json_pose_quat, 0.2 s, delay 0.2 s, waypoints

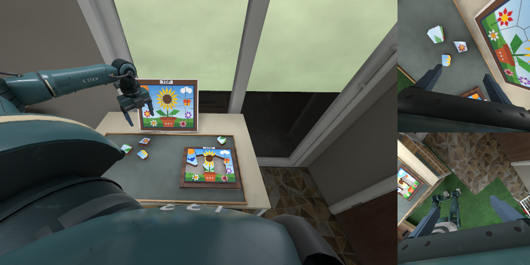R 362 -316 1281, 0 0 -100, 0 -100 0, 110. L 375 512 961, 0 0 -100, 97 -25 0, 90. Base. Head 32 46. Camera 98 43 1369, 59 37 -72, 53 -85 0
{"right": {"position": [0.362, -0.316, 1.281], "rotation": [0.000, -1.000, 0.000, 0.000], "gripper": 0.110}, "left": {"position": [0.375, 0.512, 0.961], "rotation": [0.002, -0.791, -0.612, 0.002], "gripper": 0.090}, "base": [0.000, 0.000, 0.000], "head": [0.557, 0.802]}

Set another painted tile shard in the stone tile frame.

{"left": {"position": [0.373, 0.516, 0.939], "rotation": [-0.002, -0.787, -0.617, 0.003]}, "base": [-0.001, 0.001, 0.000], "head": [0.543, 0.791]}
